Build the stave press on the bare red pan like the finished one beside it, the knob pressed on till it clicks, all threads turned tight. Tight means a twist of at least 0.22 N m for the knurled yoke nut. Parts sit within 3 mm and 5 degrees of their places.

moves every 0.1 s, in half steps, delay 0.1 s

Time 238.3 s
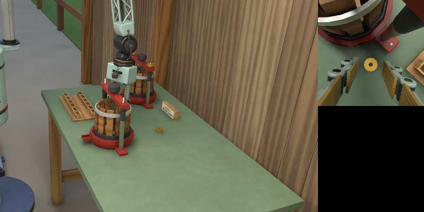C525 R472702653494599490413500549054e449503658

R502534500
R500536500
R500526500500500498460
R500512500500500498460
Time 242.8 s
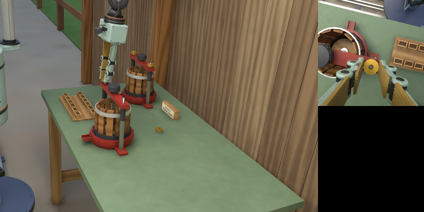C525 R458651640489599494449500586033e413462642

R500500500
hold
hold
hold
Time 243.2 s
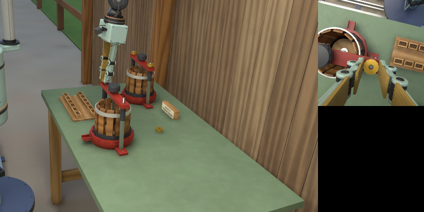C525 R458651640489599494449500586033e413462643

hold
hold
R500500498500500500513
hold
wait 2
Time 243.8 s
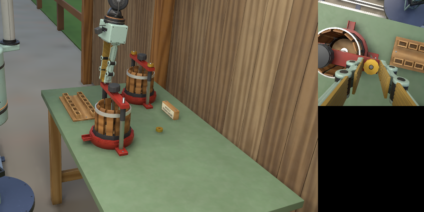C525 R458651640489599494449500586046e413462642

R500500500500496500500
R500500500500478498500
R500500500500456498500
R500500500500446498500
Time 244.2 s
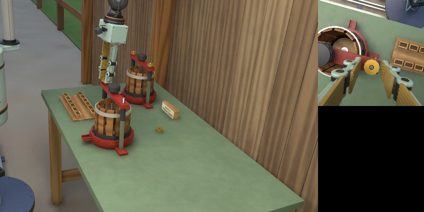C525 R458651640490599494443500582046e413462643

R500500500500444500500
R500500500500442500500
R500500502500436500500
R500500500502430498500
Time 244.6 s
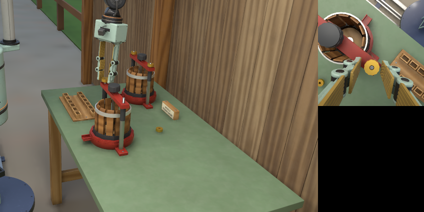C525 R458651640494599491414500551046e411461644

R500500500502426498500
R500498498502426500500
R500500500502426500500
R500500500502426500500
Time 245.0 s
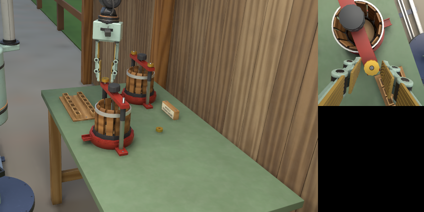C525 R458651640500600490400500499046e409459644

R500500500500428500500
R500498500500432500500
R500500500502434500500
R498500500502436502500
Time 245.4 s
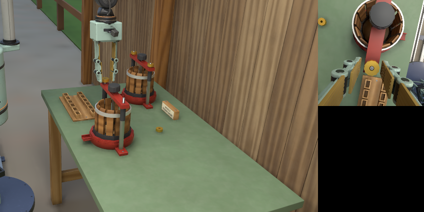C525 R458651640505600493419500442046e408458643

R500500500500438502500
R500500500500438502500
R500500500502440502500
R500500500502442500500
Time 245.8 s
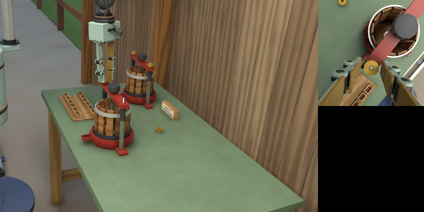C525 R458651640506600496449500414046e407458642

R500500500500442500500
R500500500500440502500
R500502500500440502500
R500500500500438502500
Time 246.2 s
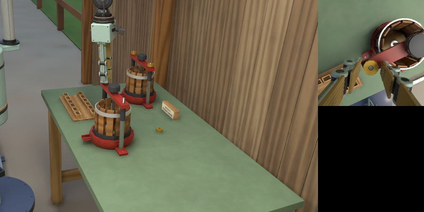C525 R458651640507600499492500400046e407458640

R500498500500438502500
R500500500500436502500
R498502498500432502500
R500500500500430500500
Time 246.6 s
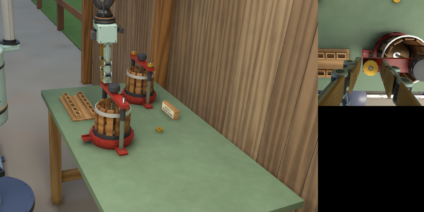C525 R458651640505600502544500410046e408458638

R502500500500428500500
R500500500498424502500
R498500500498424502500
R500500500498424500500
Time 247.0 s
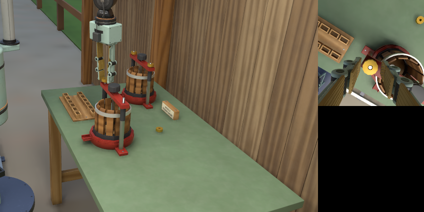C525 R458651640502600503585500447046e409459637

R500500500498424500500
R500500500498424500500
R500500500498424500500
R498498500498426500500
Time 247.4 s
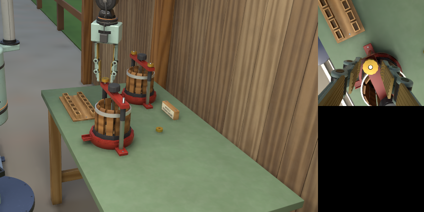C525 R458651640500600503600500495046e409459637

R500500500498426500500
R500500500498424500500
R500500500498424500500
R500500500498428500500
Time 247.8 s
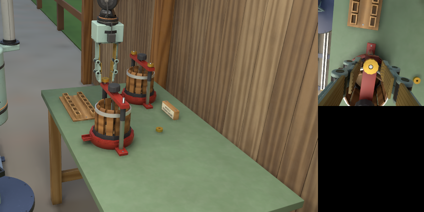C525 R458651640499600502587500550046e409459638

R498500500500438500500
R498500498500446498500
R500500498500450498500
R500500500498452500500
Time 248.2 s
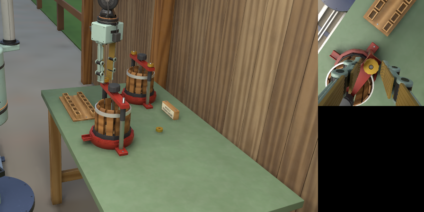C525 R458651639499600501553500585046e409459639

R502500500498454500500
R500500500500464500460
R500500500500482500460
R500500500500496500460
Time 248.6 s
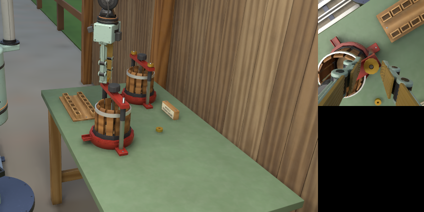C525 R458651639500600500520500598045e409459639

R500500500500500500460
hold
hold
R498500498500516500500
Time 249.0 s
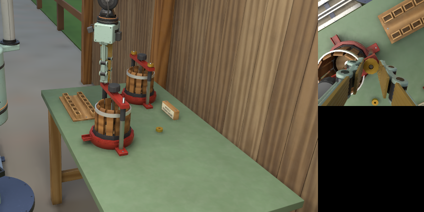C525 R458651640500600500519500598033e409459639

R498500498500548500500
R498500498500574500500
R500500498500582500500
R500500500500584500500
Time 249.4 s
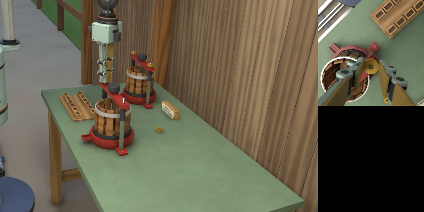C525 R458651640500600500548500588033e409459639

R500500500500584500500
R500500500500582500500
R500500498500582500500
R500500500500582500500
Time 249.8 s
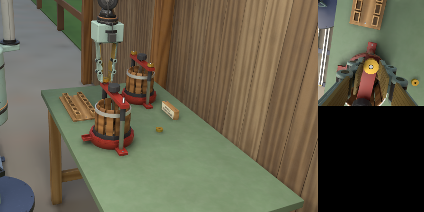C525 R458651640500600500590500543033e409459639

R500500500500582500500
R500500500500582500500
R500500500500580500500
R500500500500580500500
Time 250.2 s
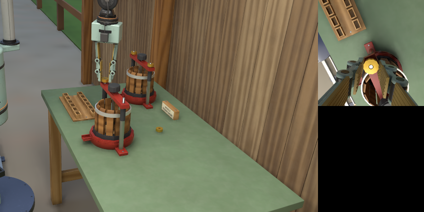C525 R458651639500600500597500474033e409459639

R500500500500582500500
R502500500500582500500
R502500500500580500500
R502500500500580498500
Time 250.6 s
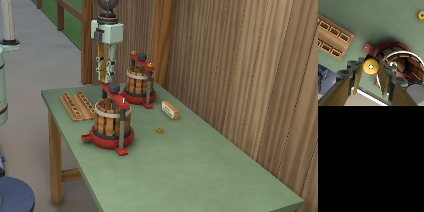C525 R458651640500600500570500428033e409459639

R502500498500582498500
R502500498500582500500
R502500498500582500500
R502500498500582500500
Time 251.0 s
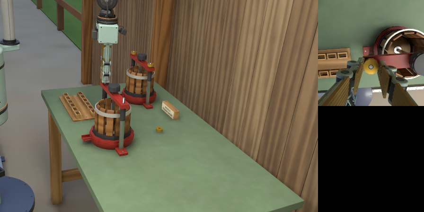C525 R458651640500600500516500401033e409459639

R502500498500582498500
R502500498500580500500
R502500498500580500500
R502500498500582500500
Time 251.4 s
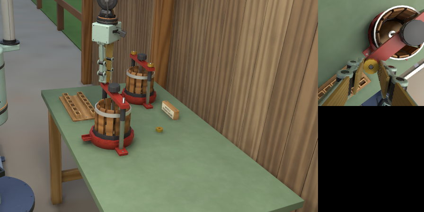C525 R458651640500600500456500410033e409459639

R502500498498582498500
R502500498498582500500
R502500498500582500500
R500500496502580500500
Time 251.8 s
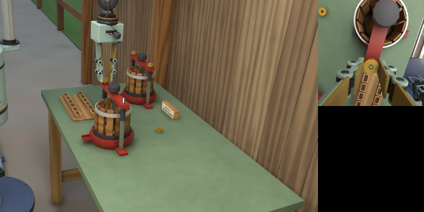C525 R458651640500600500412500453033e409459639

R500500496500580500500
R500500498496582500500
R500500498498582500500
R500500498500580500500
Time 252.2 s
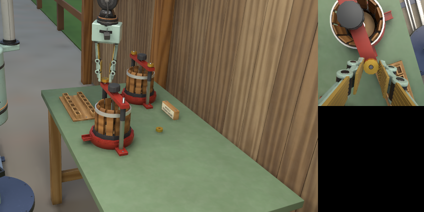C525 R458651640500600500402500520033e409459639

R500500498500580500500
R500500498498582500500
R500500498498582500500
R502500498500582498500
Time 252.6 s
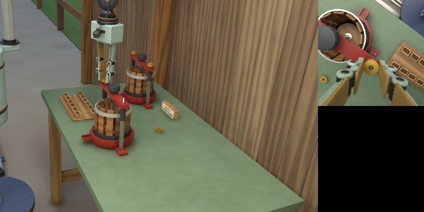C525 R458651640500600500426500567032e409459639

R502500500500580500510
R502500498500558500500
R502500498500532500500
R498500500500514498500
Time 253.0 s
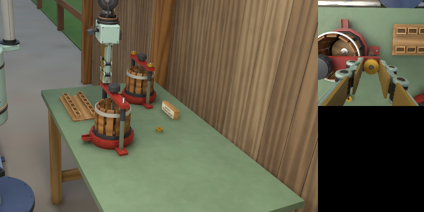C525 R458651639500600500475500597042e410459639

hold
hold
hold
hold
